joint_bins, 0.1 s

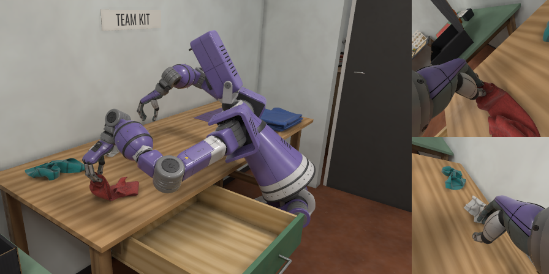R joints 147 38 -85 117 77 -87 72, 513 -61 984, 1 0 -100, 99 12 0, 31, tips 15 24 124, 21 70 125, 4 70 125, -12 70 122. L joints 100 62 -43 105 48 -111 75, 544 388 894, -5 -6 -100, -60 -80 7, 0, tips 15 -39 125, 21 -52 126, 4 -50 125, -13 -47 122. Torso joints 264. Base. Camera -69 1446 1491, 19 -92 -35, -98 -21 3

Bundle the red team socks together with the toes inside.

128 128 128 128 128 128 128 84 128 128 128 128 128 128 128 128 128 128 128 128 135 130 123 134 136 127 130 1 128 128 128 128 128 128 128 128 128 128 128 128 128 128 128 128
